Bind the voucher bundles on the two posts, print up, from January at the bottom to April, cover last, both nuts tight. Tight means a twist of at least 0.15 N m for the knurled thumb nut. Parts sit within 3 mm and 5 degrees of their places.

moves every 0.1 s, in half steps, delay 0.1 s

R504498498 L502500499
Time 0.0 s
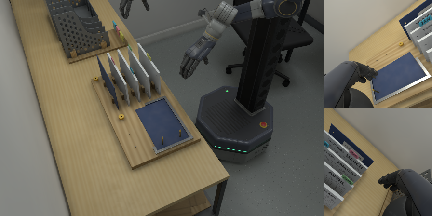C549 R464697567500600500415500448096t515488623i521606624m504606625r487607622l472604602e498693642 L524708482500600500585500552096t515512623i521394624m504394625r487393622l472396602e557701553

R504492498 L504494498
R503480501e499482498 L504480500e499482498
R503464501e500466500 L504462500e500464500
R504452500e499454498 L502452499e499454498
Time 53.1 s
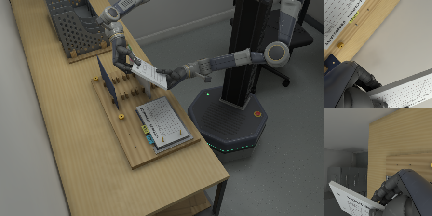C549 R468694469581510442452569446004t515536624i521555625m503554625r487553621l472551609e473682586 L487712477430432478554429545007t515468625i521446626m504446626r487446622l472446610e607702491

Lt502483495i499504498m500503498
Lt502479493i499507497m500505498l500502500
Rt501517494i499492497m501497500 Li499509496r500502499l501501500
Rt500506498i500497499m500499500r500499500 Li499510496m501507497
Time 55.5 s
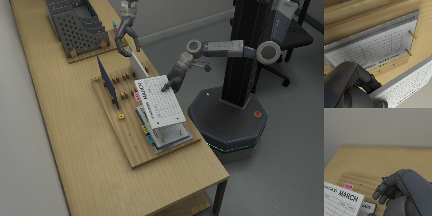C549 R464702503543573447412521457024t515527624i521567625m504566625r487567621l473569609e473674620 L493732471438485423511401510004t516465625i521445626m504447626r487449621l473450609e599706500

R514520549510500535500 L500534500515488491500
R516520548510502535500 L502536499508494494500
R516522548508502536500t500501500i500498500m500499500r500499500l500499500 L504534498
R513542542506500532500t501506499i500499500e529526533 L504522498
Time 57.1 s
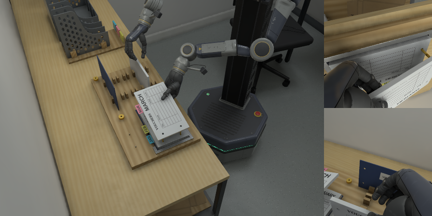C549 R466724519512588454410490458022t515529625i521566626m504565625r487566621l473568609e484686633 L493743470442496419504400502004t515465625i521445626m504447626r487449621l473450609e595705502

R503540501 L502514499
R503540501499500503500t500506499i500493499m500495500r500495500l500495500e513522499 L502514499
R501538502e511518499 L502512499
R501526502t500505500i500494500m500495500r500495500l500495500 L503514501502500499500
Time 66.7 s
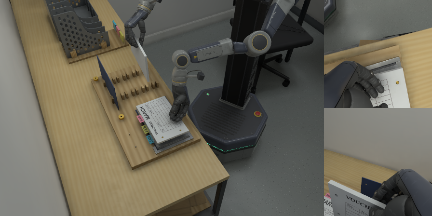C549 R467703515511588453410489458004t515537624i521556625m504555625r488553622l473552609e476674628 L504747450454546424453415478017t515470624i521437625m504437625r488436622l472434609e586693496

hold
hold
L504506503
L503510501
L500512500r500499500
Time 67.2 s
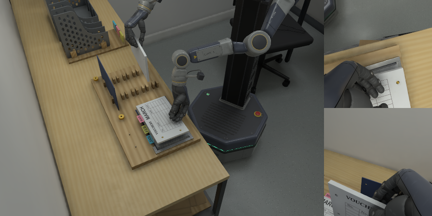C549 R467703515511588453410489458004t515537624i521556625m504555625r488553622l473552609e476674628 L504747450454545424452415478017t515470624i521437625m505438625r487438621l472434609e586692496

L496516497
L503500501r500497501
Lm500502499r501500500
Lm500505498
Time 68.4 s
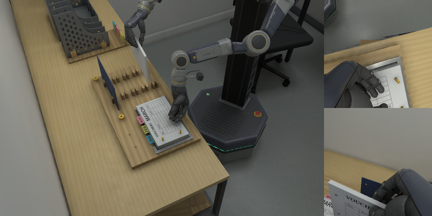C549 R467703515511588453410489458004t515537624i521556625m504555625r488553622l473552609e476674628 L504748451454546424452415478018t515470624i521437625m504437625r487437622l472434609e586693496

L508500503
L504500503
L499498503
L497498504
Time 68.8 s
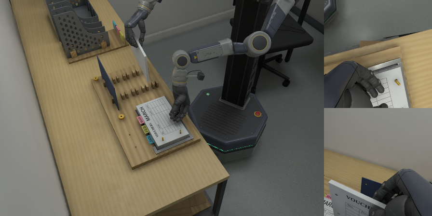C549 R467703515511588453410489458004t515537624i520556626m504555625r488553622l474552609e476674628 L504748451454546424452415478018t515470624i521437625m504437625r487437622l472434609e586693496

L500498504
L502498504
hold
hold
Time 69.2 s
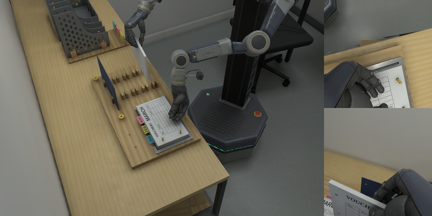C549 R467703515511588453410489458004t515537624i520556626m504555625r488553622l474552609e476674628 L503748452454546424452415478018t515470624i521437625m504437625r487437622l472434609e585693497

L509480505
L515464513
L537468536
L560480558t500505500i500495500m500495500r500494500l500495500
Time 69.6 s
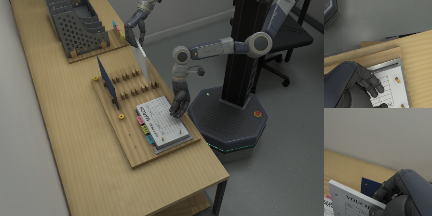C549 R467703515511588453410489458004t515537624i520556626m504555625r488553622l474552609e476674628 L507743455454546424452415478018t515470624i521437625m504437625r487437622l472435609e590695495

L571484571497502504500t500507500i500493500m500493500r500493500l500493500
R504496500500500500500 L564486572493504508500
R503496492499500494500 L541490556487506515500
R500494480498500486500 L513492538482510524500
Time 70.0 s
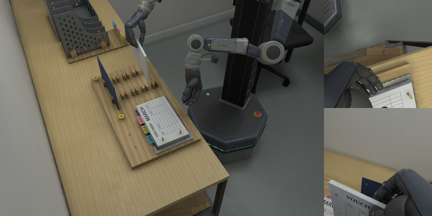C549 R467703515513587453410491458004t515537624i520556626m504555625r488553622l474552609e476674628 L519740469449539423457411483031t515476624i521430625m504430625r487430622l473428609e604705496

R498492468495498476500 L497492526481514526500
R498490459492498468500 L492492521481514525500
R499488456493498466500e485498467 L493492519480514527500
R499488456493500466500e485498463 L491492519480514527500
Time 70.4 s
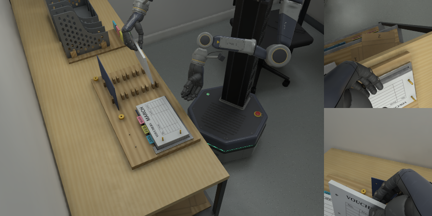C549 R467701506532580450410509457004t515537624i520556626m504555625r488553622l474552609e473674621 L516737474436516425474403501032t515476624i521430625m504430625r487430622l473428609e613711499

R499488456493500466500e487500462 L491492519481514526500
R501490455492498464500e490508460 L491492518481514526500
R501490455492498464500e493512457 L490492516480514527500
R501492455493500466500e495514456 L490492516479514525500
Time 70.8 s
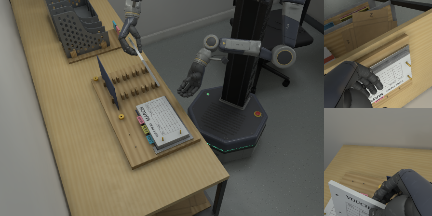C549 R468699496553566446416530455004t515537624i520556625m504555625r488553622l474552609e471675612 L513735478427492432495402517032t515476624i521430625m504430625r487430622l473428609e620715503

R499492456493500466500e497514455 L491494518481514525500
R499492456492498464500e498516453 L491494518481514526500
R501492455490498465500e500516452 L490492516480514527500
R503492454491500467500 L490492516479514525500
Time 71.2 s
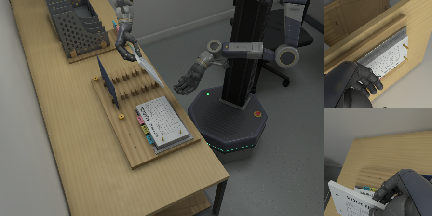C549 R468697486569546444428549451004t515537624i520556625m504555625r488553622l474552609e471679603 L510732482425468442516406531032t515476624i521430625m504430625r487430622l473428609e624717506

R501492455493500466500t501520492m500498500l499499499 L490492516481514525500
R501492455493498466500 L488492517481514526500
R503492454493498466500 L487492515480514527500
R504492456493500466500 L488492517481514525500
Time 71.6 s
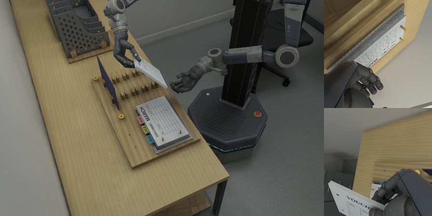C549 R468695475579524443443563448004t515537624i520556625m504555626r488553622l473552608e472682591 L507730486428446457537417542032t515476624i521430625m504430625r487430622l473428609e624717505

R504494465494500472500 L493492512485512520500
R502496477495500480500 L495492509489508514500
R504496489498500490500 L498494505493504508500
hold
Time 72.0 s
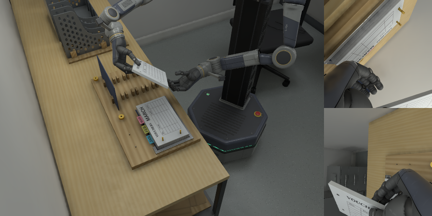C549 R469694469581510443454570445004t515537624i520556625m504556626r488553622l473552608e474683584 L505729488432435467548426546032t515476624i521430625m504430625r487430622l473428609e620715503

hold
hold
R503498501501500497500 L489486494503500501500
L474472488
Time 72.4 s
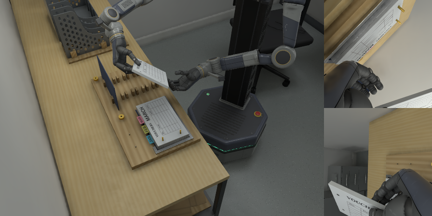C549 R469694470581509443454570446004t515537624i520556625m504556626r488553622l473552608e474683584 L504728488432435466549426546032t515476624i521430625m504430625r487430622l473428609e619715503

R503496501500500500500 L464462484
L458458482502498499500t500496500i500503500m500504500r500505500l500504500
L457454478t500495500i500504500m500505500l500505500
L459454479500500500500i500504500m500505500r500505500l500505500
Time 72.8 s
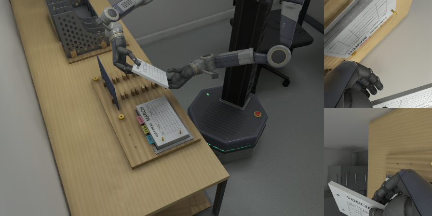C549 R468694470581509443454570446004t515537624i520556625m504556626r488553622l473552608e474683584 L495719483432435465548425545026t515474624i521432625m504433625r487434622l473431609e612711500

L465460481t500496500i500504500m500505500r500506500l500505500
L471468485t500496500i500504500m500505500r500505500l500505500
L485480492i500504500m500505500r500506500l500505500
Lt500496500i500504500m500505500r500506500l500505500
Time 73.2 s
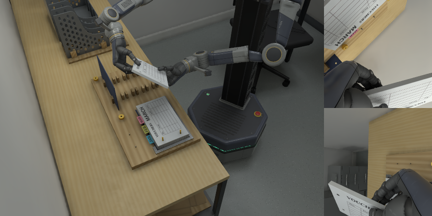C549 R468694469581509443454570446004t515537624i520556625m504555626r488553622l473552608e474683584 L488713480432435465548425545016t515469624i521437625m504439625r487440622l473437609e607708498

Lt500496500i500504500m500505500r500506500l500505500
Lt500496500i500504500m500505500r500506500l500505500
Ri500488495m500497498l501500500 Lt500496500i500504500m500505500r500503500l500505500
Lt500501500i500504500m500505500r500500499l500505500
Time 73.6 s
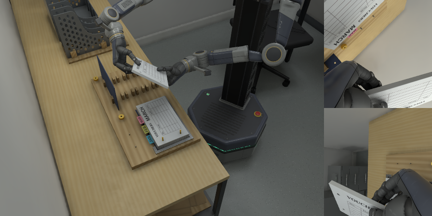C549 R469694470581509443454570446004t515537624i520556625m504555625r488553621l473551608e474683584 L488713480432435465548425545008t515466625i521442625m504444626r487445623l473443609e607708498

Rm500497499l500501501 Li500505500m500500499l500504500
Li500505500m500500499
Li500505500
Lt501492498i499502499m500503499
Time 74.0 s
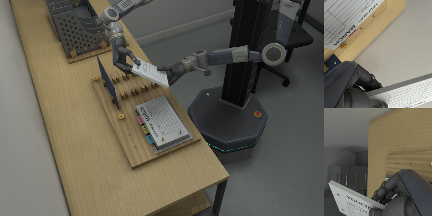C549 R468694470581509443454570446004t515536624i521556625m504555625r488553621l473553609e474683584 L488713480432435465548425545008t515468625i521447626m504445625r487445621l472447609e607708498

Lt502485496i499504498m500505499r501501500
Lt502480493i499507496m500506498r501502499
Lt502482494l500501500
Li499510496m501507497
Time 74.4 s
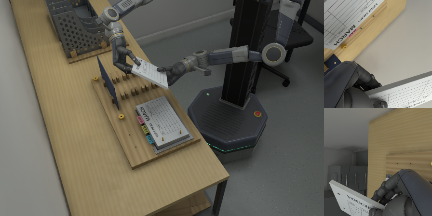C549 R468694470581509443454570446004t515536624i521555625m504555625r488553621l473553609e474683584 L488713480432435465548425545004t515465624i521445625m503446626r488446621l472447609e607708498

L503498501l501502499
R503498501t501517494i500491497m500498499r500498499 Lt501483494
Rt500506498i500496499m500499500r500499500
R503496501498500501500t500499500i500501500m500501500r500501500l500501500
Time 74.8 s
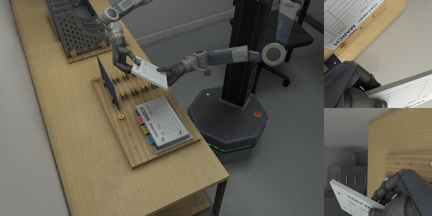C549 R468694469581509443454570446005t516536624i522556626m504555625r488552621l473553609e474683584 L488713480432435465548425545004t515465624i520446625m504446625r488446621l473448609e607708498

Rt500498500i499502500m500502500r500503500l500502500 Li500510496l500499500
R501496502t500498500i500503500m500504500r500504500l500504500
R499496503t500497500i500503500m500505500r500505500l500505500
R499496503t500493500i500508499m500509500r500509500l500513500 L504498500
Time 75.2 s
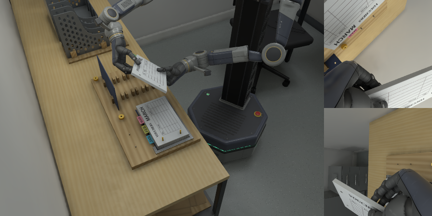C549 R468694470581509443454570445012t515533625i521560626m504559626r488556621l473556609e474683584 L488713480432435465548425545004t516465624i521445626m504447625r488447620l473447609e607708498

R485488505i500509499r500510500l499511500 L518504496
R466480512501500502500i500508499l500508500 L532514494502498499500
R456484523502500514500t500499500i500503500l500504500e486468502 L533522491508492494500
R451492532506500526500i500499501l500502500 L523526492515484491500
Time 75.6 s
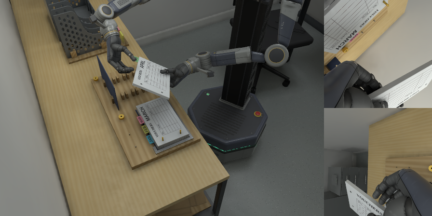C549 R461691472581513443451568446026t515527624i521569625m504566626r488566621l473568609e472679584 L493716478432438462545423544004t516466624i521445625m504448625r488447620l473447609e611710499

R458502537507502534500i500497501 L511522495521480488500t498482494m500504498
R467510538508502536500 L502520499522480485500
R474512534508502536500 L499518498522480485500
R477514531508502536500 L498518496522480485500
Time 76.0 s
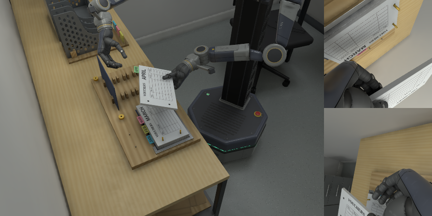C549 R452694479574536443434556450024t515527625i521566626m504566626r488566621l473569609e470676591 L494722477433453442531412536004t516466625i521445625m504448625r488447620l473447609e608712503

R478514532509502538500 L497518495522480485500
R476512533509502538500e495486531 L496518495522480485500
R476514533508502536500e495486531 L496518495522478485500
R476514533508500536500e498492529 L496518497522478485500
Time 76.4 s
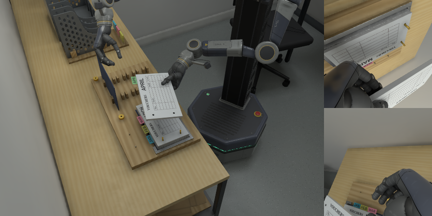C549 R445698486559559445420538454024t515527625i521566626m504566626r488566621l473569609e468673598 L493728475439472426515404524004t516466625i521445625m504447625r488447620l473447609e599709505

R478514532508500536500e500494529 L496518497523480487500
R478514532506502537500e501494530 L497518495521480488500
R478514532506502537500e501492530 L498524496517484490500
R478514532508502536500 L499532498514488491500t497483494
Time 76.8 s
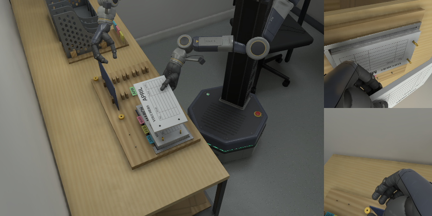C549 R438703493540575448412517456024t515527625i521566626m504566626r488566621l473569609e469672606 L492734474449490415503401509004t516465625i521445625m504447625r488447620l473447609e590705508

R478516532508502536500 L501538497508492494500
R479520532508502536500t500503500i500497500m500498500r500498500l500497500 L502536499
R482538528508502532500t500506499i500496499m501498499 L503520501
R484558523506502526500t500502500i500498500m500498500e511526515
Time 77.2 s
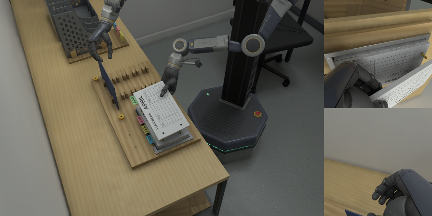C549 R432709500518586452410496458020t515530624i521564626m504565625r488565621l473567609e470673612 L492741473452495412500400505004t515466625i521445625m504447625r488447620l473447609e587705510

R492562515503500516500m500499500e512530507
R500554504502500508500e510528498 L502498499
R503532501
hold
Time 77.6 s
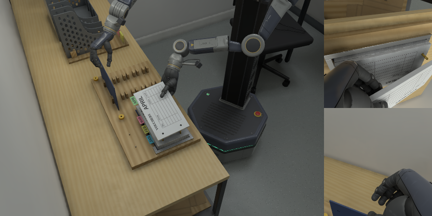C549 R430721502511588454410489458019t515530624i521564626m504564625r488564621l473566609e472678613 L491741473452495412500400505004t515466625i521445625m504447625r488447620l473447609e587705510

hold
hold
hold
hold
L503496501
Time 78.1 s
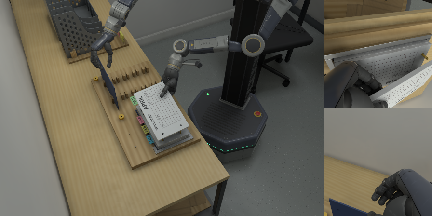C549 R430720502511588453410489458019t515530624i521564626m504564625r488564621l473566609e472679613 L491741473452495412500400505004t515466625i521445625m504447625r488447620l473447609e587705510

hold
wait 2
R503512501 L504506500498502505500t496483494
R503528501 L506514499499504507500
R504538500 L506516499
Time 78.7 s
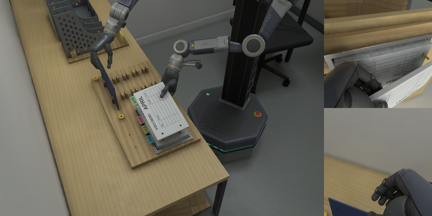C549 R430724502511588453410489458019t515530624i521564626m504564625r488564621l473566609e473680613 L492743473451494413503400506004t515466625i521445625m504447625r488447620l473447609e589706510

R504540500t500504500i500494500m500496500r500497500l500496500 L504512498501502502500
R503540501t500505500m500495500r500496500 L504512498
R503532501t500505500i500493500m500495500r500496500l500495500e504510494 L504512500502500499500
R504518503t500505500i500493499m500495500r500496500l500495500
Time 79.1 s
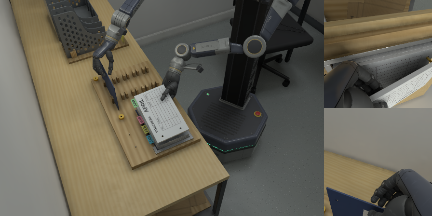C549 R430732502511588453410489458009t516534625i521558626m504559625r488561621l473562609e475684612 L492746473450495413503400504004t515466625i521446625m504447625r488447620l473447609e589706510

Rt499505500i500493500m500495500r500496500l499495500
Rt499505500i500495500m500495500r500496500l500495500
Rt500501500i500498500m500494500r500496500l500495500
Rt501505498i499495498m500499499r500490500l500492500
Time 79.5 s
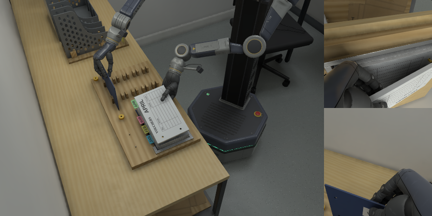C549 R430733502511588453410489458001t515537625i522553626m504553626r488556621l473556609e475685612 L492746473450495413503400504004t514466625i521446625m504447625r488447620l473447609e589706510

Rt501514494i499491496m500498498l500494500
Rt502524490i499489495m501497497r500494500
Rt503526489i499490495r501497499
Rt503525490i499491496r501497498
L502498499
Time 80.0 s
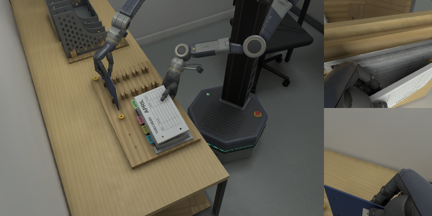C549 R430733502511588454410489458000t515537625i521550625m505551623r487550622l472550609e475684612 L492746473450495413503400504004t514466625i521446625m504447625r488447620l473447609e589706510

Rt502524490i499491496l500499499 L500500500
L500500500500498500500
hold
L502498499
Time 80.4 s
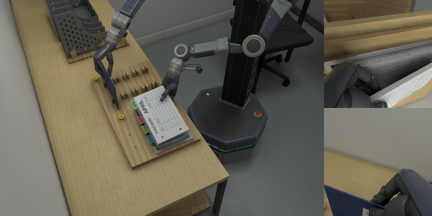C549 R430733502511588453410489458000t515537625i522550625m505551623r487550622l472550609e475684612 L491747473451495413503400504004t514466625i521446625m504447625r488447620l473447609e588706510

hold
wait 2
L504500500
L504502500
hold
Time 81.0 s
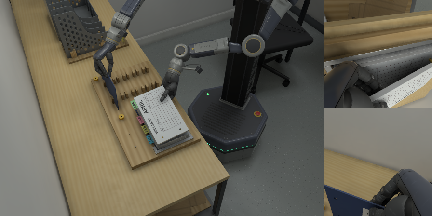C549 R430733502511588453410489458000t515537625i522550625m505551623r487550622l472550609e475684612 L491747473451496413503400503004t514466625i521446625m504447625r488447620l473447609e588706510

L503498501
hold
Rl501500500
hold
L503500501498498501500
hold
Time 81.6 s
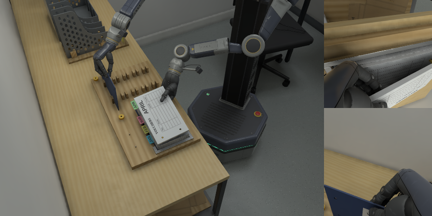C549 R430733502511588453410489458000t515537625i522550625m505551623r487550622l473550609e475684612 L491748473451495413503400504004t514466625i521446625m504447625r488447620l473447609e588706511

L501500502
hold
L503498501
hold
